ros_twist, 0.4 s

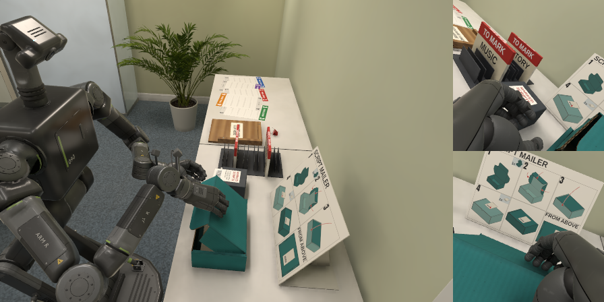R 500 -56 188, 9 34 -94, 100 -2 9, 61, tips 15 8 124, 21 85 125, 4 85 125, -12 85 121, -28 87 109. L 445 126 137, 86 -36 -38, -41 -91 -6, 24, tips 15 -28 125, 21 -68 125, 4 -66 125, -12 -67 122, -27 -69 109. Base. Camera 565 -723 877, -2 82 -58, 100 6 4

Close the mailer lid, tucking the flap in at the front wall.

right_twist: {linear: {x: 0.003, y: 0.000, z: -0.061}, angular: {x: -0.01, y: -0.34, z: 0.00}}
right_gripper: {position: 0.060}
right_thumb: {thumb_x: -0.002, thumb_y: -0.002, thumb_z: 0.000}
right_index: {index_x: 0.000, index_y: 0.000, index_z: 0.000}
right_middle: {middle_x: 0.000, middle_y: 0.000, middle_z: 0.000}
right_ring: {ring_x: 0.000, ring_y: -0.003, ring_z: 0.001}
right_little: {little_x: 0.000, little_y: 0.000, little_z: 0.000}
left_twist: {linear: {x: -0.007, y: 0.079, z: -0.027}, angular: {x: 0.85, y: -0.39, z: -0.29}}
left_gripper: {position: 0.024}
left_thumb: {thumb_x: 0.000, thumb_y: 0.000, thumb_z: 0.000}
left_index: {index_x: 0.000, index_y: 0.002, index_z: 0.000}
left_middle: {middle_x: 0.000, middle_y: 0.000, middle_z: 0.000}
left_ring: {ring_x: 0.000, ring_y: 0.000, ring_z: 0.000}
left_little: {little_x: 0.000, little_y: 0.000, little_z: 0.000}
cmd_vel: {linear: {x: 0.000, y: 0.000}, angular: {z: 0.000}}
